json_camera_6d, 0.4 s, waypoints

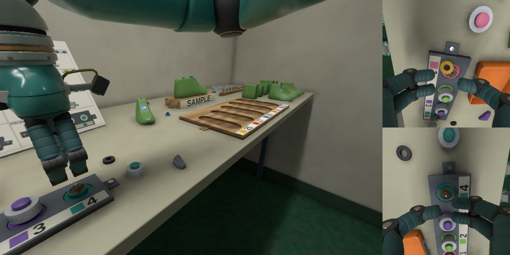R -185 64 242, 1 92 38, 73 25 -63, 13, tips 0 -16 130, 12 15 131, -12 14 131. L -304 122 105, 9 82 57, -82 -26 51, 30, tips 0 24 129, 12 -23 131, -12 -23 131. Base. Head -52 22. Camera 1055, 0 -93 -37
{"right": {"position": [-0.185, 0.064, 0.242], "rotation": [0.682, -0.285, 0.674, 0.731, 0.253, -0.633], "gripper": 0.013, "thumb": [0.000, -0.016, 0.130], "index": [0.012, 0.015, 0.131], "middle": [-0.012, 0.014, 0.131]}, "left": {"position": [-0.304, 0.122, 0.105], "rotation": [-0.564, 0.510, -0.649, -0.821, -0.265, 0.506], "gripper": 0.030, "thumb": [0.000, 0.024, 0.129], "index": [0.012, -0.023, 0.131], "middle": [-0.012, -0.023, 0.131]}, "base": [0.000, 0.000, 0.000], "head": [-0.901, 0.383]}

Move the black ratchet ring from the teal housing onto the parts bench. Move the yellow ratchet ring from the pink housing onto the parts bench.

{"right": {"position": [-0.186, 0.064, 0.242], "rotation": [0.682, -0.284, 0.674, 0.732, 0.252, -0.633], "gripper": 0.013, "thumb": [0.000, -0.015, 0.130], "index": [0.012, 0.014, 0.130], "middle": [-0.012, 0.015, 0.131]}, "left": {"position": [-0.305, 0.125, 0.102], "rotation": [-0.310, 0.613, -0.727, -0.948, -0.143, 0.284], "gripper": 0.030, "thumb": [0.000, 0.024, 0.129], "index": [0.012, -0.023, 0.130], "middle": [-0.012, -0.022, 0.131]}, "base": [0.000, 0.000, 0.000], "head": [-0.901, 0.383]}
